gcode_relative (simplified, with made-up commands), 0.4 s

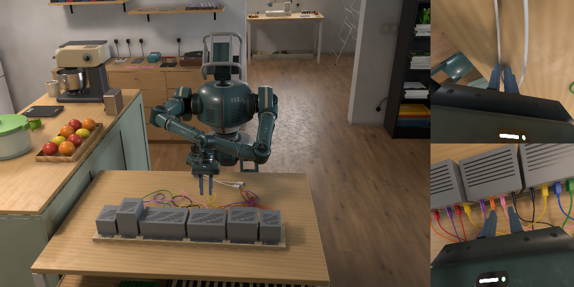R 633 -37 134, 42 1 -91, -2 -100 -2, 25. L 290 -127 17, -8 -11 -99, 77 -64 1, 10. Base. Camera 1988 154 1020, -89 -10 -44, -9 100 -4

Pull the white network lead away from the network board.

T2 G91 G1 X0.2 Y0.1 Z2.9 A-0.1 B-0.1 C0.0 S24.7
